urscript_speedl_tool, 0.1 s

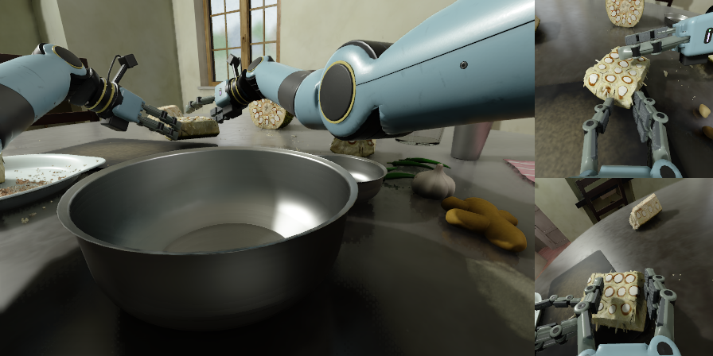R -176 65 703, -76 37 54, 65 33 69, 64. L -233 95 607, 46 51 73, 86 -6 -50, 33. Camera 156, 0 33 94, 100 0 0

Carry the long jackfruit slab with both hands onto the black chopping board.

speedl(in_tool([-0.014, -0.115, 0.062, 0.00, 0.00, 0.00]), a=5) # right
rq_move(102) # right
speedl(in_tool([-0.048, -0.091, -0.093, -0.06, -0.17, 0.13]), a=5) # left
rq_move(176) # left
